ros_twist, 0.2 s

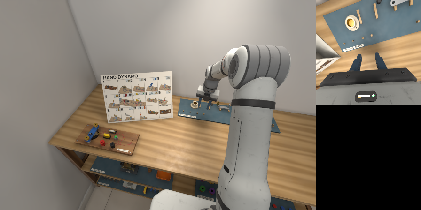R 642 42 131, 0 1 -100, -19 -98 0, 40. Base. Camera 3 168 730, 69 16 -71, 23 -97 0

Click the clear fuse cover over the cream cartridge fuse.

twist: {linear: {x: 0.115, y: -0.204, z: -0.010}, angular: {x: 0.01, y: -0.01, z: -0.49}}
gripper: {position: 0.040}
cmd_vel: {linear: {x: 0.000, y: 0.000}, angular: {z: 0.00}}
